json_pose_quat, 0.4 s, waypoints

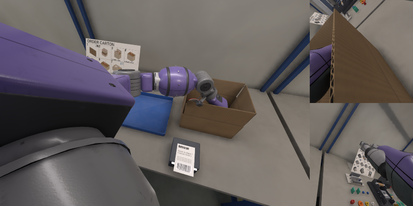R 467 -369 331, 49 8 -87, 85 15 50, 30, tips 55 104 74, 26 144 97, 4 153 102, -18 147 95. L 527 162 104, 11 8 -99, -59 81 0, 37, tips 15 -18 125, 21 -70 125, 4 -70 125, -13 -69 122. Base. Head 51 48. Camera 68 61 602, 42 52 -75, 77 -63 0
{"right": {"position": [0.467, -0.369, 0.331], "rotation": [0.167, 0.623, 0.738, 0.198], "gripper": 0.030, "thumb": [0.055, 0.104, 0.074], "index": [0.026, 0.144, 0.097], "middle": [0.004, 0.153, 0.102], "ring": [-0.018, 0.147, 0.095]}, "left": {"position": [0.527, 0.162, 0.104], "rotation": [0.067, -0.307, 0.949, 0.022], "gripper": 0.037, "thumb": [0.015, -0.018, 0.125], "index": [0.021, -0.070, 0.125], "middle": [0.004, -0.070, 0.125], "ring": [-0.013, -0.069, 0.122]}, "base": [0.000, 0.000, 0.000], "head": [0.886, 0.841]}

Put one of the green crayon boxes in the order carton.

{"right": {"rotation": [0.167, 0.624, 0.737, 0.197], "gripper": 0.029, "middle": [0.004, 0.153, 0.103]}, "left": {"gripper": 0.044, "thumb": [0.015, -0.015, 0.125], "index": [0.021, -0.075, 0.125], "middle": [0.004, -0.073, 0.125], "ring": [-0.013, -0.074, 0.122]}, "head": [0.885, 0.840]}
